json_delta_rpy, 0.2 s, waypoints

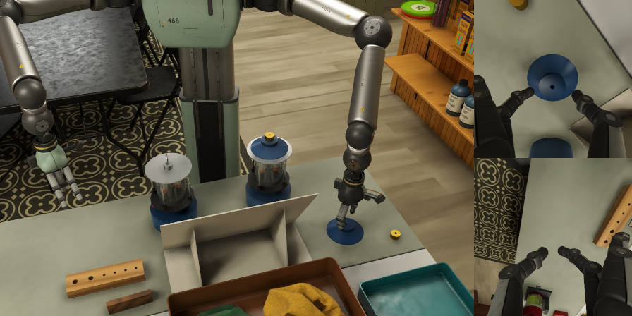R 532 -351 204, 0 0 -100, 75 66 0, 15, tips 0 -17 145, 23 96 135, 0 16 147, -23 103 129. L 468 496 64, 0 1 -100, 86 -50 -1, 61, tips 0 41 145, 23 -102 130, 0 -39 147, -23 -103 129. Base. Camera 1528 268 1146, -77 -8 -63, -8 100 -2

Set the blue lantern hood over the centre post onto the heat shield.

{"right": {"position": {"x": 0.1, "y": 0.1, "z": 0.0}, "thumb": {"thumb_x": 0.0, "thumb_y": 0.1, "thumb_z": 0.1}, "index": {"index_x": 0.0, "index_y": 3.9, "index_z": -3.5}, "middle": {"middle_x": 0.0, "middle_y": 0.7, "middle_z": -0.2}, "ring": {"ring_x": 0.0, "ring_y": -0.4, "ring_z": 0.3}}, "left": {"position": {"x": -0.5, "y": -0.1, "z": -2.3}, "rotation": {"roll": 0.0, "pitch": 0.0, "yaw": 0.3}, "thumb": {"thumb_x": 0.0, "thumb_y": 0.4, "thumb_z": 0.0}, "index": {"index_x": 0.0, "index_y": 0.2, "index_z": -0.2}, "ring": {"ring_x": 0.0, "ring_y": 0.5, "ring_z": 0.6}}, "base": {"forward": -0.1, "left": -0.2, "turn_left": 0.0}}
